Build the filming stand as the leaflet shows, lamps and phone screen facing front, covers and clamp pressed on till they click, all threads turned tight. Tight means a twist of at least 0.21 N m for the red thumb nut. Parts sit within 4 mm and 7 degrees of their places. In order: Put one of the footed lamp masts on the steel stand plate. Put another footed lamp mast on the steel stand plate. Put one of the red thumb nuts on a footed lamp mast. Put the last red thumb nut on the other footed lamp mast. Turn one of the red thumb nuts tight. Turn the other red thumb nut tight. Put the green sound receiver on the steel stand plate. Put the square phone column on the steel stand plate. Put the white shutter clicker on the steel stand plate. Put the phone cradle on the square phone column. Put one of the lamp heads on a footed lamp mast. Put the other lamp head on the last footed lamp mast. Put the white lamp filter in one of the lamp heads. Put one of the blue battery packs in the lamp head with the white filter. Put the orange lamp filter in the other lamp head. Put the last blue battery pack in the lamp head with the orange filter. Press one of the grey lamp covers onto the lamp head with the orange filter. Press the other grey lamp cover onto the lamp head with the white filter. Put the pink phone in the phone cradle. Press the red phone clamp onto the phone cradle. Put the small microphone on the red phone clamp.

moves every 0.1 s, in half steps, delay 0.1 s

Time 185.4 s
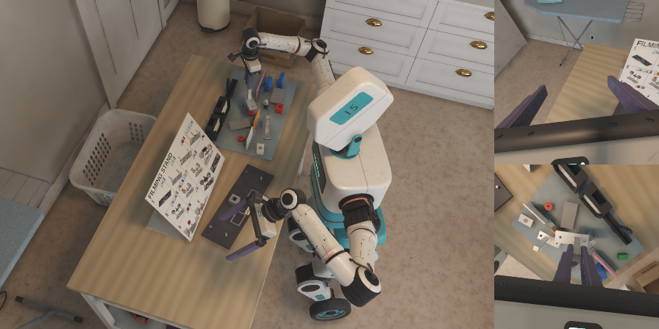C556 R507889611499600502459498591016e573848631 L487848419426566485480500598128e580812368

R508512366496466498500
R510512367498466499500e452460485
R510512367498466499500e442444478
R508512366496466500500e435440470
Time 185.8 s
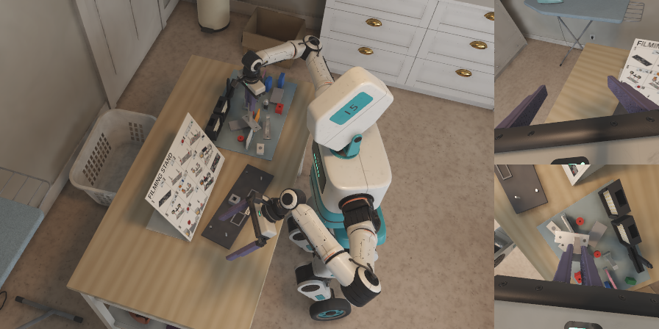C556 R508891583500600502437498578016e562839628 L487848419426566485480500598128e579812368

R510514367496466498500e425440458
R510514367496466498500e416440445
R511520369498466499500e414446435
R509544386498470499500e419466433
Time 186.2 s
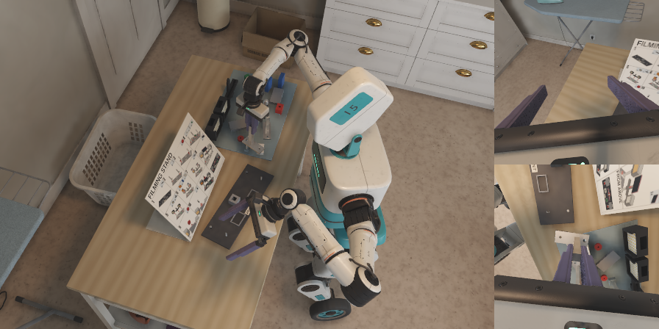C556 R509894554500600501420499560016e543826617 L487848419426566485480500598128e580812368

R508570410496478498500e431492441
R506572447496488500500e455510465
R503560479e479514488
R503534495498498499500e492512498
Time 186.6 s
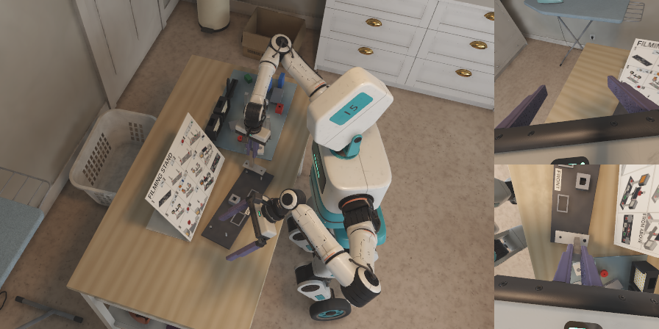C556 R510907538499600500412499548016e532826608 L487848419426566485480500598128e580812368

R501512498
hold
hold
hold
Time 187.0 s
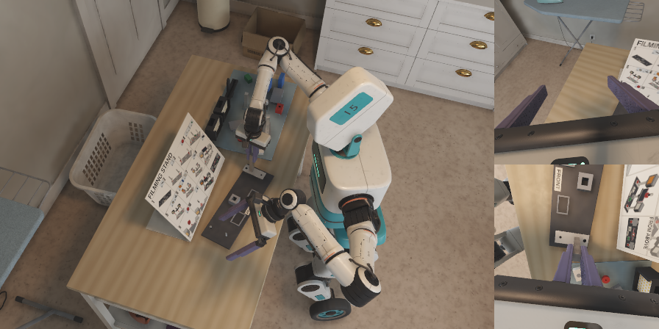C556 R510910538500600500412500547016e532827608 L487848419426566485480500598128e580812368

R502500501
R502502501
R500506500
R500510500
R500510500
R500510500
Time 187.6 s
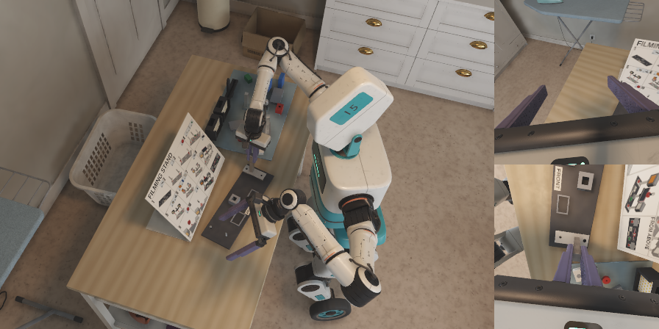C556 R510912538500600500412500547016e531828608 L487848419426566485480500598128e580812368

R500512500
R501512498
R501510498
R500510500
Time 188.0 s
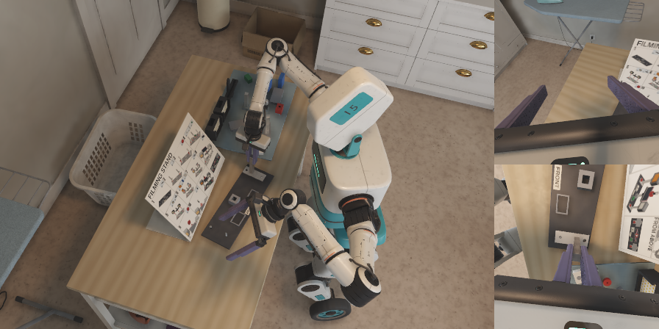C556 R510914538500600500412500547015e531829608 L487848419426566485480500598128e580812368

R499510502
R500510500
R500510500
R500510500
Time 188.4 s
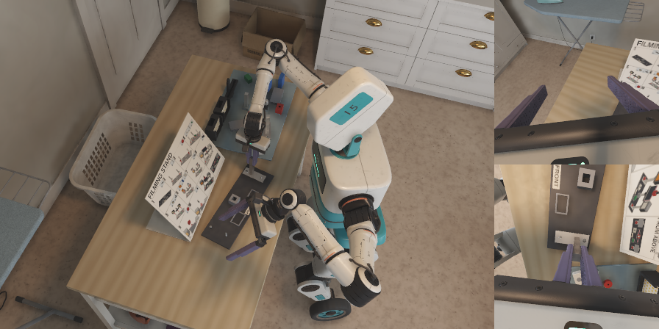C556 R510917538500600500412500547015e530830607 L487848419426566485480500598128e580812368

R500510500
hold
R500500500
hold
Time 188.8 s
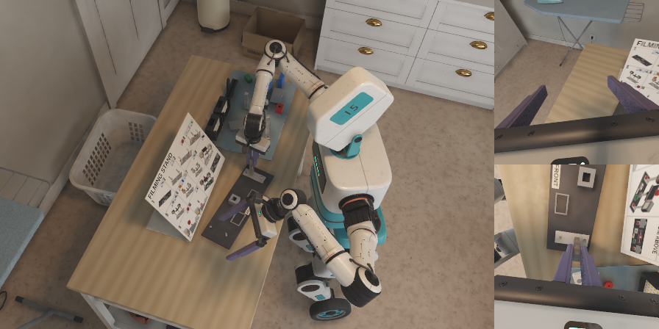C556 R510918538500600500412500547015e530830607 L487848419426566485480500598128e580812368

hold
hold
hold
hold
R502500501500500500513
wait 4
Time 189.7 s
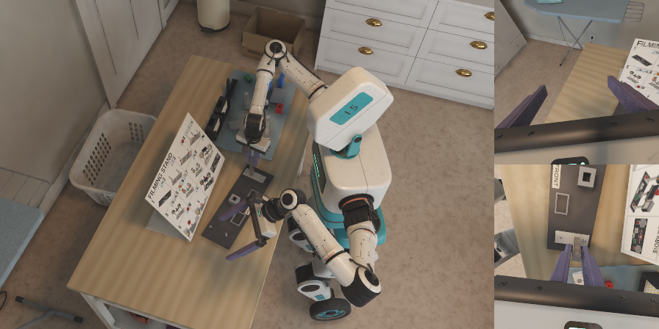C556 R510918538500600500412500547028e530830607 L487848419426566485480500598128e580812368

hold
hold
R500482500
R500462500
R500448500
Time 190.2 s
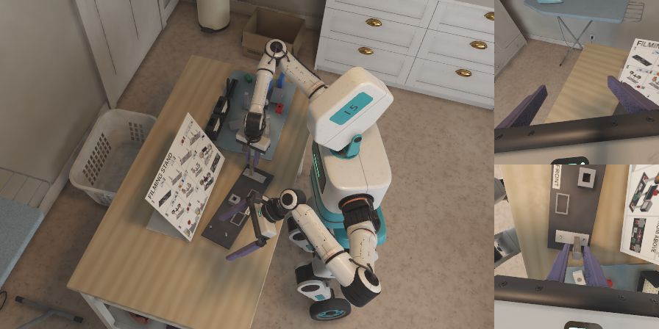C556 R510914538500600500412500547028e531829608 L487848419426566485480500598128e580812368

R501446503
R509460536500492500500
R521480579500482500506
R531494609498474499500
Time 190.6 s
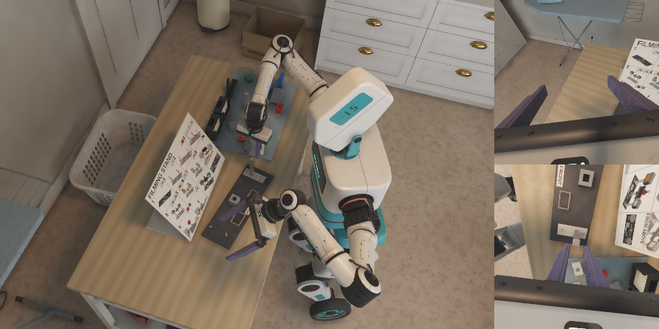C556 R513905546499600500409500541028e541830616 L487848419426566485480500598128e580812368

R537500621500470500500
R537502623503470499500
R537502625503470499500
R535502624503470499500
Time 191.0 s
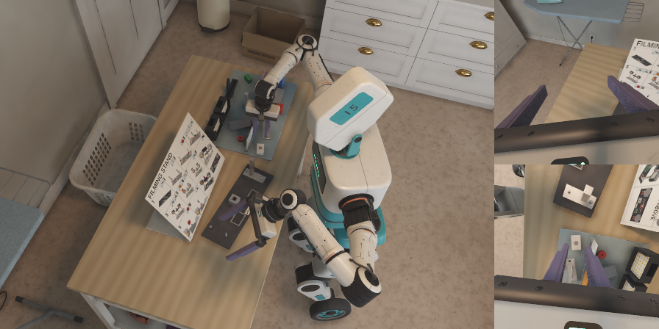C556 R521905573499600498402500520034e570847631 L487848419426566485480500598128e580812368

R535502620503470499500e612584508
R528502596503476499500e584566497
R519502570503482499500e558532495
R511502541e532504498
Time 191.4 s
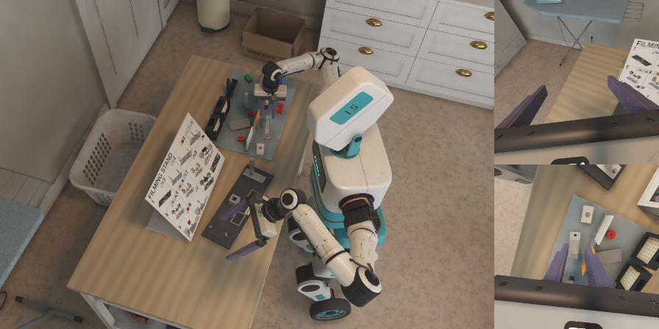C556 R528905593499600498400499501034e590861631 L487848419426566485480500598128e580811368

R505502516e509498500
R498500504503500499500
hold
R500500500
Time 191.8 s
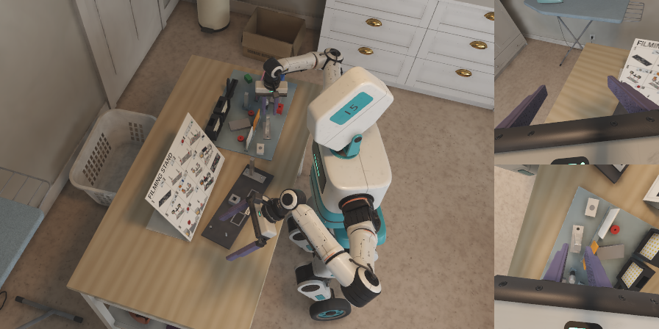C556 R528906595500600499400500500034e591861631 L487848419426566485480500598128e580812368

hold
R500506500
R496520503502498501500
R495534502e504486500
R497542501e509488500
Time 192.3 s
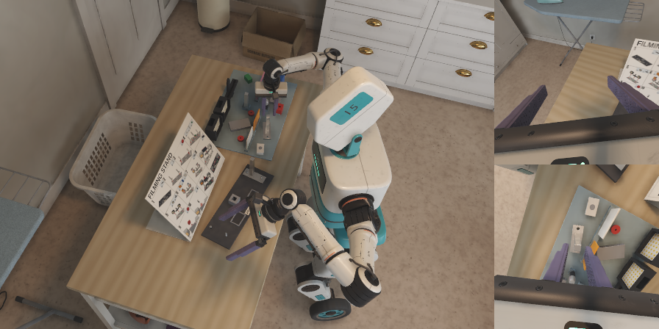C556 R528909596500600500400500499034e592859631 L487848419426566485480500598128e580812368

R500542500e510500498
R500538500500500500500
R500530500500500500466
R500514500
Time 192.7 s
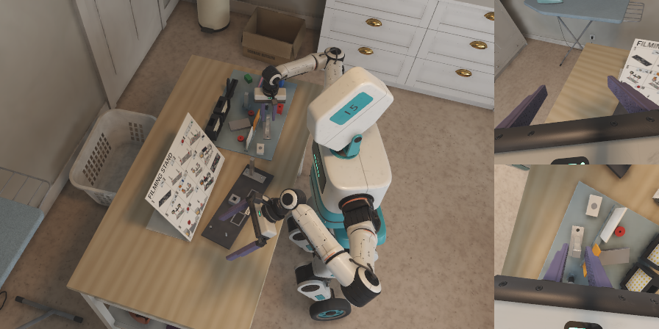C556 R528918596500600500400500499034e593859631 L487848419426566485480500598128e580812368

hold
hold
R500500500
hold
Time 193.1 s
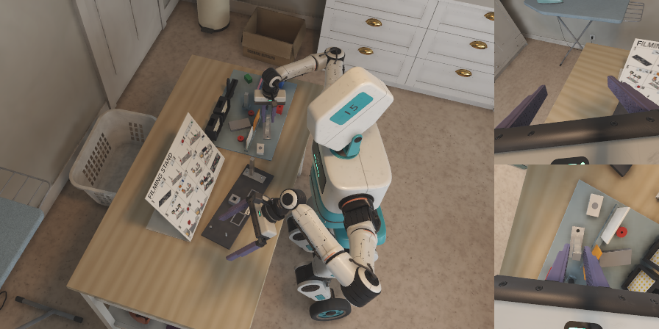C556 R528919596500600500400500499016e594859631 L487848419426566485480500598128e580812368

hold
hold
R500490500
R500466500
R499434497
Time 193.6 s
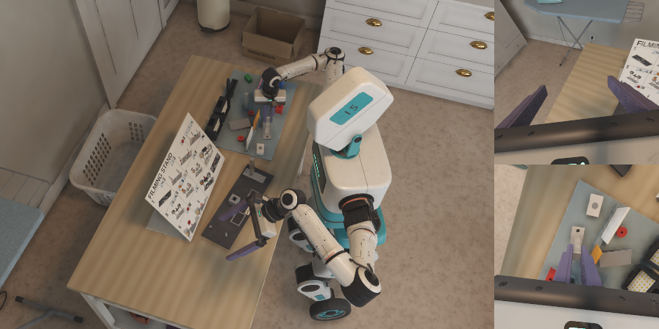C556 R528917596500600500400500499016e593859631 L487848419426566485480500598128e580812368

R495406493500504500500
R480402477500514500500
R457430443501530498500
R435464415501544498500
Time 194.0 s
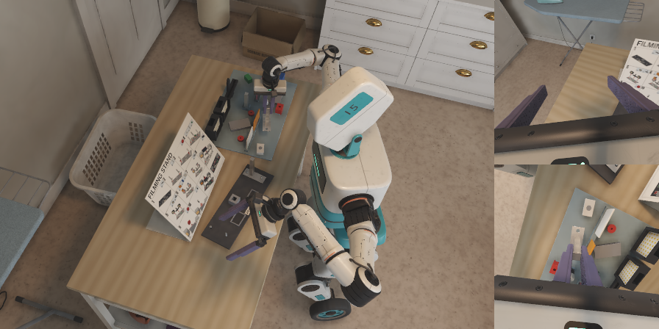C556 R525898592500600500400500507016e580852632 L487848419426566485480500598128e580812368

R428490402500550500500
R427502399499554502500e385438466
R427506399499554502500
R427506399498554504500
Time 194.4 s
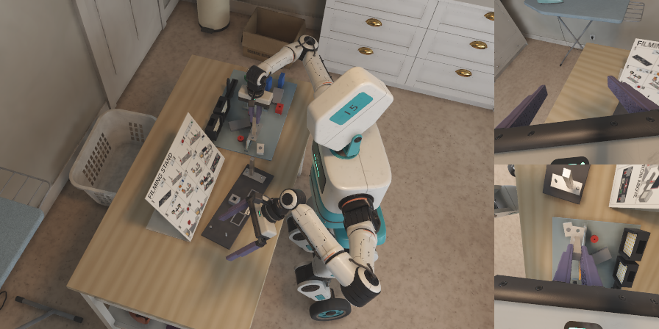C556 R509896571501600501410501545016e553838625 L487848419426566485480500598128e580812368

R430508394496554503500
R435506392497556501500
R441506389499556502500e413464415
R447506385498556504500e422468408
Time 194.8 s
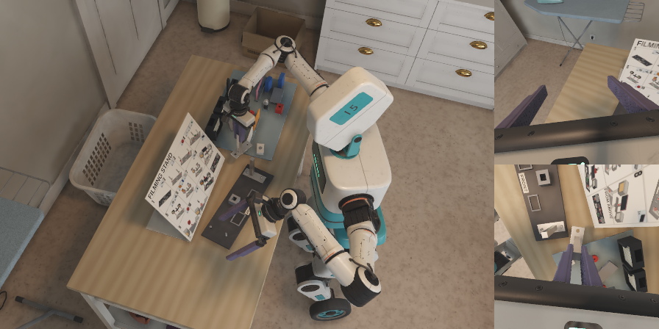C556 R494897548502600500436501577016e531830608 L487848419426566485480500598128e580812368

R453504383498556504500e431476404
R458506381499556502500e439482398
R465506380499554502500
R471506379499554502500
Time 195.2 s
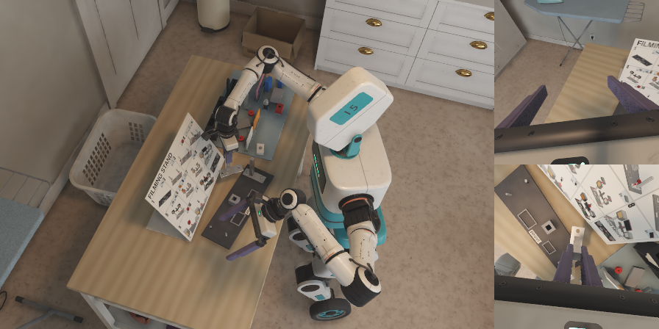C556 R484899522501600500474500596016e516825585 L487848419426566485480500598128e580812368

R475504379499554502500
R478504378499554502500
R480506377498554504500
R482510378498554504500
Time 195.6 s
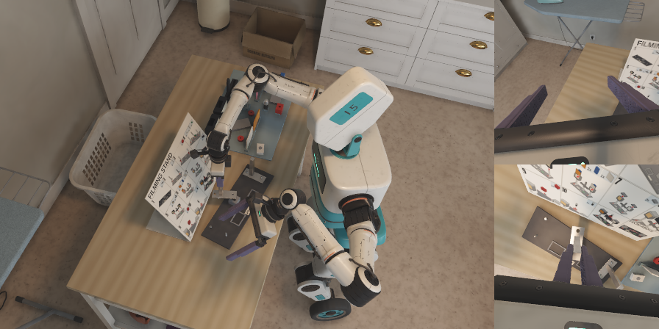C556 R478900495501600500514500599016e510825559 L487848419426566485480500598128e579812368

R482520387499550502500
R484532410499540502500
R488542447498522504500
R492540480498510504500
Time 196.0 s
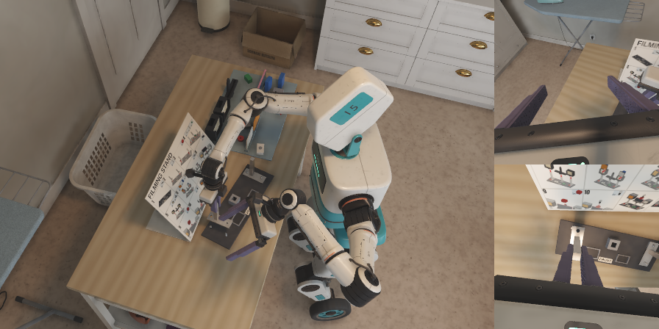C556 R475905473501600500546500589015e510831539 L487848419426566485480500598128e580812368

R496524498
hold
hold
hold
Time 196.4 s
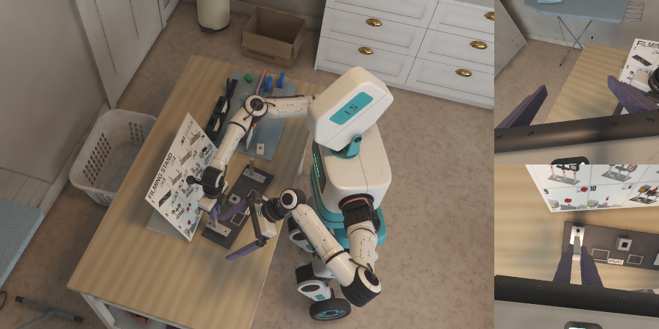C556 R475910472500600500548501588015e509832538 L487848419426566485480500598128e580812368

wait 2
R500500500501498498500
R501502498
R502506496
R501508498
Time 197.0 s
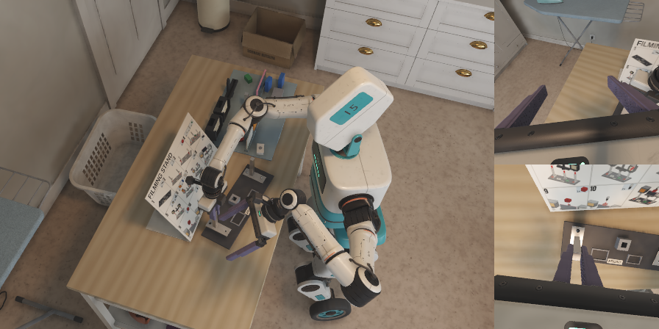C556 R475910472500600500547500588015e509833538 L487848419426566485480500598128e580812368

R500510500
R500510500
R502510501
R502510501
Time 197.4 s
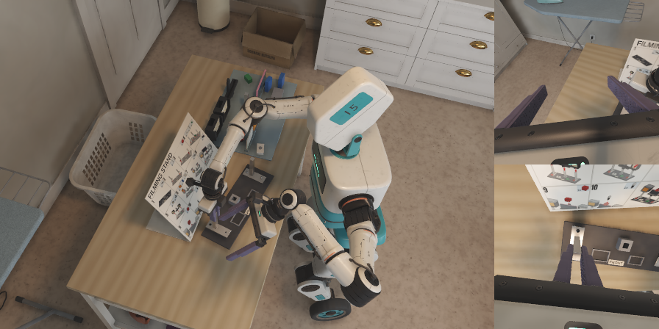C556 R475913472500600500547500588015e509834538 L487848419426566485480500598128e580812368

R499510502
R498510499
R500510500
R500512500
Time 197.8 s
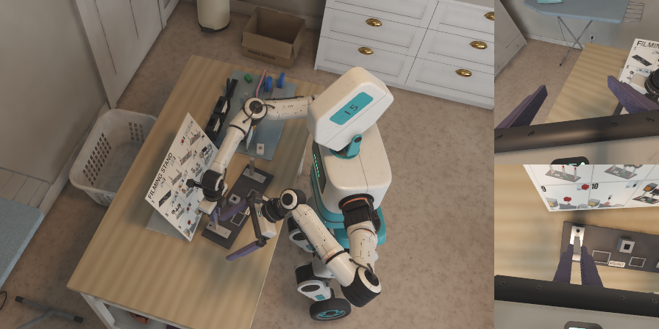C556 R475915472500600500547500588015e509835538 L487848419426566485480500598128e580812368

R500512500
R500510500
R500508500
R500506500
